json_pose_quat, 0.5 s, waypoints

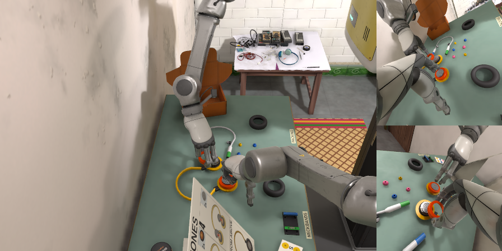R 550 115 54, 0 0 -100, -34 94 0, 46, tips 13 18 134, 26 81 136, 7 80 135, -11 46 60. L 451 247 65, 0 0 -100, -50 87 0, 104, tips 9 10 133, 26 -112 135, 6 -112 135, -11 -44 71. Camera 528 898 887, 7 -74 -67, -100 -3 -6
{"right": {"position": [0.550, 0.115, 0.054], "rotation": [0.002, 0.172, -0.985, 0.001], "gripper": 0.046, "thumb": [0.013, 0.018, 0.134], "index": [0.026, 0.081, 0.136], "middle": [0.007, 0.080, 0.135], "ring": [-0.011, 0.046, 0.060]}, "left": {"position": [0.451, 0.247, 0.065], "rotation": [0.001, -0.257, 0.966, 0.001], "gripper": 0.104, "thumb": [0.009, 0.010, 0.133], "index": [0.026, -0.112, 0.135], "middle": [0.006, -0.112, 0.135], "ring": [-0.011, -0.044, 0.071]}}

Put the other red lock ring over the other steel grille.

{"right": {"position": [0.532, 0.111, 0.044], "gripper": 0.031, "thumb": [0.013, 0.033, 0.132], "index": [0.025, 0.072, 0.135], "middle": [0.006, 0.074, 0.134]}, "left": {"position": [0.453, 0.248, 0.050], "index": [0.025, -0.112, 0.135], "middle": [0.006, -0.113, 0.135]}}
